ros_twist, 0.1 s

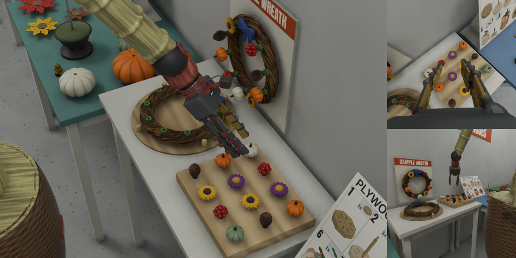R 666 26 167, 54 -25 -81, -42 -91 1, 53. Base. Camera 399 -929 1151, 12 71 -69, 98 -19 -3

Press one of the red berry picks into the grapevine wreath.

twist: {linear: {x: 0.092, y: 0.027, z: -0.099}, angular: {x: 0.00, y: 0.00, z: -0.09}}
gripper: {position: 0.053}
cmd_vel: {linear: {x: 0.000, y: 0.000}, angular: {z: 0.00}}
